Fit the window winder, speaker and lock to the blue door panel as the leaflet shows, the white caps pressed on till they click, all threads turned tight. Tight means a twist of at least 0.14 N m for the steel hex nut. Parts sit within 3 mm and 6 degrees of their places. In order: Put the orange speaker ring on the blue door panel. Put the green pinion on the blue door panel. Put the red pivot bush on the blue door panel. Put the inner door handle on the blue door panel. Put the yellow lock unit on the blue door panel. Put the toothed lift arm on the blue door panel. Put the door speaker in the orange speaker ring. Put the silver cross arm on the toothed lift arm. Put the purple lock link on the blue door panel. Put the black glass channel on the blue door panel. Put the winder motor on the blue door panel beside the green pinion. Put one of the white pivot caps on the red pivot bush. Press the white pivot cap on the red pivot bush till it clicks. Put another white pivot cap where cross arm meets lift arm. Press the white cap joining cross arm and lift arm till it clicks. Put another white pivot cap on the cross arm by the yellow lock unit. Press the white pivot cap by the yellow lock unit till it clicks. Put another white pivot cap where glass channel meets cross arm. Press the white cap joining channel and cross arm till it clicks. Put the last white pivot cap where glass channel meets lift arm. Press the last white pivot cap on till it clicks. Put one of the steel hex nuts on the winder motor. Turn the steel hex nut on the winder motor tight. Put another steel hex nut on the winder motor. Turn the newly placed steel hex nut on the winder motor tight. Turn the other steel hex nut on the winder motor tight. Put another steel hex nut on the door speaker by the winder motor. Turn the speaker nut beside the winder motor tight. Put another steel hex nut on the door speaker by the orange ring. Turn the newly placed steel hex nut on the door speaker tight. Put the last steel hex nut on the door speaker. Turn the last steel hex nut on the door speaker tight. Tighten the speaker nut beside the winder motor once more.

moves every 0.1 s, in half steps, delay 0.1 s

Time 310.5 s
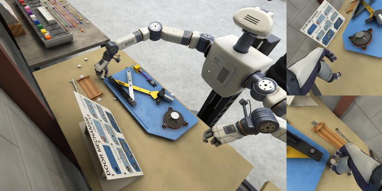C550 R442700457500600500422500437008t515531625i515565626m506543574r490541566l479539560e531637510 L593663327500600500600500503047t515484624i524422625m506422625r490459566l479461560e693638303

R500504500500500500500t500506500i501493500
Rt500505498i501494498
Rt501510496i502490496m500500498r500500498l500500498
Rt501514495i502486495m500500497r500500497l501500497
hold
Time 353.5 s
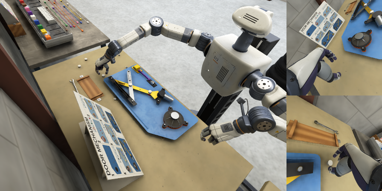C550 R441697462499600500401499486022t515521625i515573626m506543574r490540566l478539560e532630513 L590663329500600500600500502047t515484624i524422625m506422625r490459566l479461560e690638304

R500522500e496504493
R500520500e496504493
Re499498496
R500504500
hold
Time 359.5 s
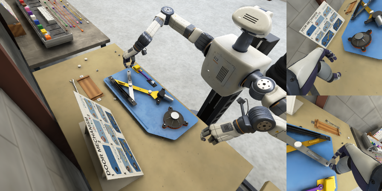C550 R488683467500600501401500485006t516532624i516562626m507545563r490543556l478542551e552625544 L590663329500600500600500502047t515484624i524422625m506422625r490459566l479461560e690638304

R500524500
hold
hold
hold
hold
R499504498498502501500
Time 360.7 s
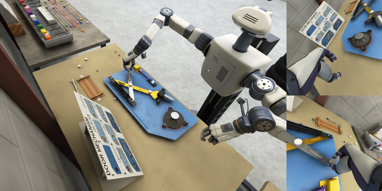C550 R488686466500600500401499486006t516532624i516562626m507545563r490543556l478542551e551626544 L590663329500600500600500502047t515484624i524422625m506422625r490459566l479461560e690638304

R500510500
R501516502
R501518502
hold
R500504500
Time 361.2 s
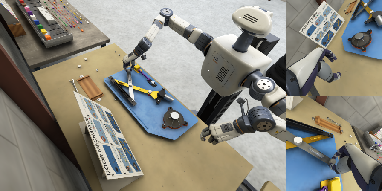C550 R488689466499600500401499486006t516532624i516562626m507545563r490543556l478542551e551627544 L590663329500600500600500502047t515484624i524422625m506422625r490459566l479461560e690638304

hold
hold
Rt501507498i501493498
Rt500501500i500500501
Rt500498500i500502500
Rt500496500i500504500
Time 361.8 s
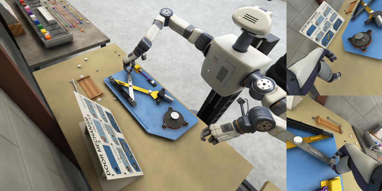C550 R488689466499600500401499486009t516531625i516564627m507545563r490543556l478542551e551627544 L590663329500600500600500502047t515484624i524422625m506422625r490459566l479461560e690638304

R500502500t500493500i500506499m500500502r500499502l500499501
Rm500499507r500500504l500500503
Ri499503500m500499508r500499504l500499504
Rt499499500i499500500m500499507
Rm499500505r500497504l501498505
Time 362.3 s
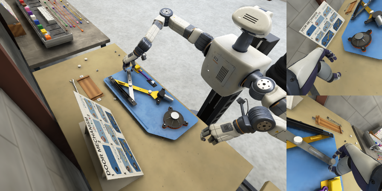C550 R488689466499600500401499486017t515524625i515570626m507544570r490542560l478541555e551627544 L590663329500600500600500502047t515484624i524422625m506422625r490459566l479461560e690638304

Rm499500502r500498504l501498503
R500496500m500500502r500499505l501499503
R500486500r500500502e502490501
R500480500r500500502l500500501
R500478500m500500501
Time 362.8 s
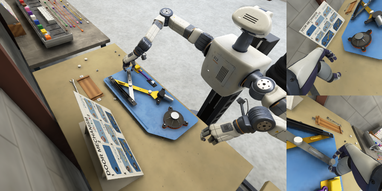C550 R488687466499600500401499486017t515524625i515569626m507543573r490540565l479539559e551626544 L590663329500600500600500502047t515484624i524422625m506422625r490459566l479461560e690638304

R500484500
hold
hold
hold
Rt500506500i500494500
hold
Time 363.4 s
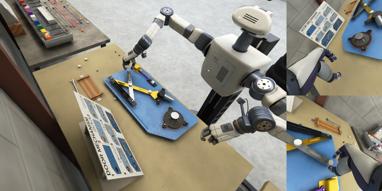C550 R488685466499600500401499486015t515525625i515568626m507543574r490540566l478539559e551625544 L590663329500600500600500502047t515484624i524422625m506422625r490459566l479461560e690638304

Rt500506500i500494500
Rt500505500i501493500
Rt500505500i501493500
Rt500505500i501493500
Rt500506500i501493500
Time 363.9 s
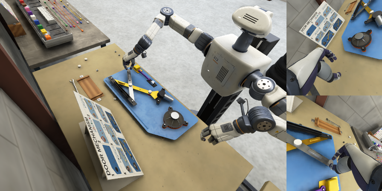C550 R488685466499600500401499486002t515533625i516558626m507543574r490540566l478539559e551625544 L590663329500600500600500502047t515484624i524422625m506422625r490459566l479461560e690638304

Rt500506500i501493500
Rt500506499
hold
Rt501505498i501494498m500500499r500500499
Rm500500497r500500497l501501498
hold
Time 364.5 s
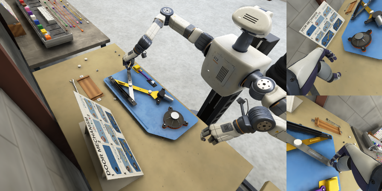C550 R488685466499600500401499486000t515540624i517551625m507543572r490540564l479539558e551625544 L590663329500600500600500502047t515484624i524422625m506422625r490459566l479461560e690638304

Rt500504499m500500497r500500497l501500497
Rm500500497r500501498l500500498
Rr500501498
Rl500501499
Ri500496499r500501499
hold
R500502500
R500508500
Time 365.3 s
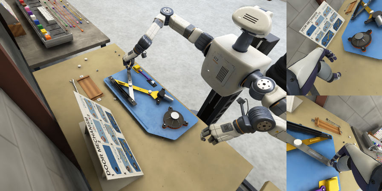C550 R488685466499600500401499486000t515540624i517551625m507543569r490541561l479540555e551625544 L590663329500600500600500502047t515484624i524422625m506422625r490459566l479461560e690638304

R500516500m500501499
R500520500
R500526500t501508497i501493497
R501534502t501509497i501492497m500500499r500500499l500500499
R501540502t502511496i502491496m500500498r500501498l500500498
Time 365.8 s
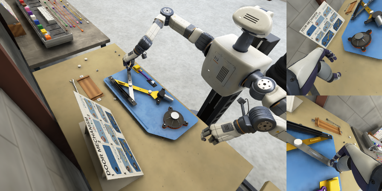C550 R487686466497600499401497486000t514538625i517549625m507544568r490541561l478541555e551626544 L591663329499600500600501502047t515484624i524422625m506422625r490459566l479461560e690638304

R502548501t502513496i502490496m500500497r500500497
R502556501t502514496i502489496m500500497r500501497l500501498
Rl500501498
R502556501504498493500m500501498r500501498
hold
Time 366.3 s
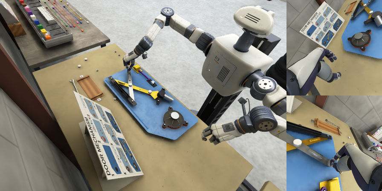C550 R488686466495600499401495486000t514539625i517549625m507544564r490542557l478541552e551626544 L592663329499600500600501502047t515484624i524422625m506422625r490459566l479461560e690638304

hold
R501540502
R501524502
R501506502
R501488502
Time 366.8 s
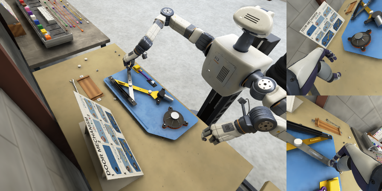C550 R488686466498600500401498485000t514539625i517548625m507545563r490542557l478541552e551626544 L591663329500600500600500502047t515484624i524422625m506422625r490459566l479461560e690638304

R502464499r499501499l500500499e505482503
R502444499t502506499i499500500m500499502r500500501l501500501
R502446499m500499505r500499504l501499503
R500460500m500499506r500498506l501498505
R498480501t502511496i502492497r500499504
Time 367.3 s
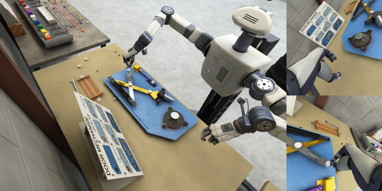C550 R488676466498600500401499485000t514540625i517551625m507544568r490541560l479540554e552623544 L590663329500600500600500502047t515484624i524422625m506422625r490459566l479461560e690638304

Rt502513496i502490496m500500499r499500500l501500500
Rt502513496i502489496m500500497r500500497l500501498
Rt502510497i501492497r500500497
R500500500t501505498i500496498m500500497r500501497l500501498
Rt501504499i500496499m499500500r500501500l500500499 B501497503
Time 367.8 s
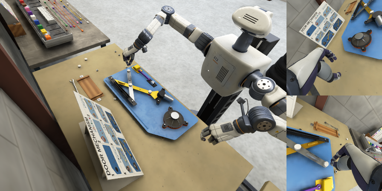C550 R488675466499600500401499485000t514541625i517551626m507544566r490541559l478541553e552623544 L590663329500600500600500502047t515484624i524422625m506422625r490459566l479461560e690638304

Rt502504498i501496499m500500501r500500501l501500501 B504486512
Rm500500502 B506471524
Rt501504498m500500502 B508456535
Rr500500501 B510447541
Rm500500501 B510442545
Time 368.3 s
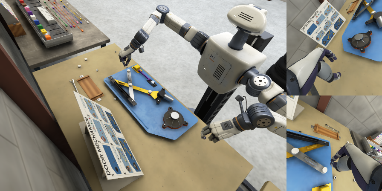C550 R478675464498600500403499477000t514540624i518551626m506544567r490542560l479541554e532623547 L591663335499600501600500510047t515484624i524422625m506422625r490459566l479461560e693638322

Ri500497499 B507445543
B504452538
B502464530
B500478518
hold
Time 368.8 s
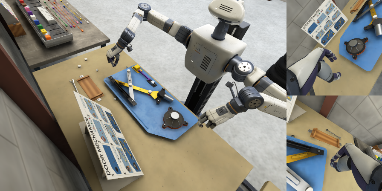C550 R461675462499600500407499464000t514540624i518550625m506544568r490542560l479541554e507623551 L591663349500600500597500523047t515484624i524422625m506422625r490459566l479461560e695638347

Rt501504498
hold
Ri500498499
hold
hold
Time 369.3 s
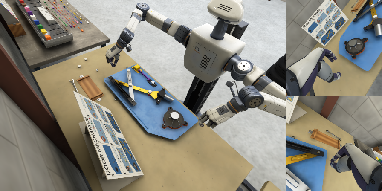C550 R462675461499600500407499464000t514539624i518549625m506544568r490542560l479541554e507623551 L592663349500600500597500524047t515484624i524422625m506422625r490459566l479461560e695638347

Ri501500500
hold
hold
hold
R481500514500502500500t501505499i500501500
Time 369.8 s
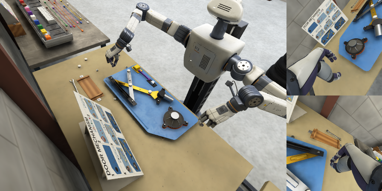C550 R462675461499600500407499464000t514538624i519549625m506544568r490542560l479541554e507623551 L592663349500600500597500524047t515484624i524422625m506422625r490459566l479461560e695638347

R459500531500504500500t501500499i500505501m500500501r500499501l501499501
R430500551499508498500t500490500i498516502m500500504r500499503l500500502
R411500565499510498500t500481500i498525502m500500506r500499505l500500502
R396502577499510498500t500482500i497524501l500500502
R391502583500510500500i498517499m500500503l500500502e504504507
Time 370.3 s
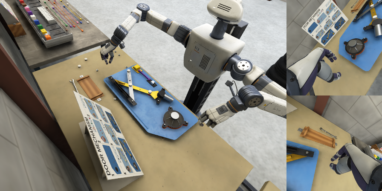C550 R447675472500600500405500469013t514526624i517565628m506544573r490540564l479540556e509626554 L592663349500600500597500524047t515484624i524422625m506422625r490459566l479461560e695638347

R390500584500512500500t501496500i499505498r500500501e496498495
R388498584501512502500l500500502e492496488
R387500582501512502500t501501500e484494476
R387502582501512502500l500499501
R392502579501512502500t500501500i499499500
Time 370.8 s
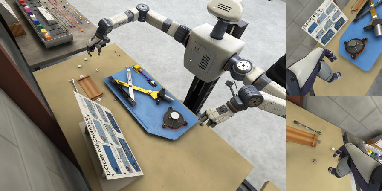C550 R419675492500600500402500478024t515519624i516574626m506544574r490540566l479540559e506625550 L592663349500600500597500524047t515484624i524422625m506422625r490459566l479461560e695638347

R402506571501510502500
R426514554501508502500t500501501
R452526533
R474536516500504500500
R486544508
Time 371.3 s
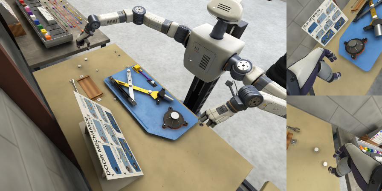C550 R400680507500600500401500485023t515521625i515573626m506544574r490540566l478539559e501627541 L592663349500600500597500524047t515484624i524422625m506422625r490459566l479461560e695638347

R495550504
R498554501e496512495
R500552500
R500546500
R500528500
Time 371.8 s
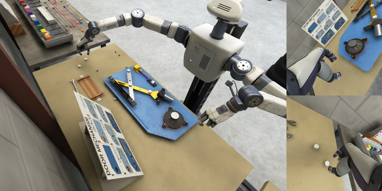C550 R400691507500600500401500486023t515521625i515573626m506544574r490540566l478539559e500631540 L592663349500600500597500524047t515484624i524422625m506422625r490459566l479461560e695638347

hold
R500500500
hold
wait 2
R499512498
R499522498
